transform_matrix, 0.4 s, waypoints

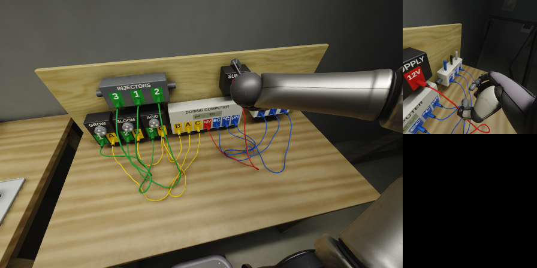R 508 -265 277, 62 2 -79, -6 -100 -8, 13, tips 14 22 91, 14 57 91, 5 36 62, -8 34 55. Base. Head -12 48. Camera 128 -18 603, 66 -14 -74, -21 -98 0
matrix: 0.784 -0.058 0.619 0.508 -0.093 -0.995 0.024 -0.265 0.614 -0.076 -0.785 0.277; gripper: 0.013; thumb: 0.014 0.022 0.091; index: 0.014 0.057 0.091; middle: 0.005 0.036 0.062; ring: -0.008 0.034 0.055
base: 0.000 0.000 0.000
head: -0.209 0.836

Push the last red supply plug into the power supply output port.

matrix: 0.648 -0.104 0.755 0.514 -0.062 -0.995 -0.084 -0.282 0.760 0.007 -0.650 0.262; gripper: 0.037; thumb: 0.013 0.004 0.097; index: 0.013 0.077 0.100; middle: 0.005 0.036 0.061
head: -0.197 0.833
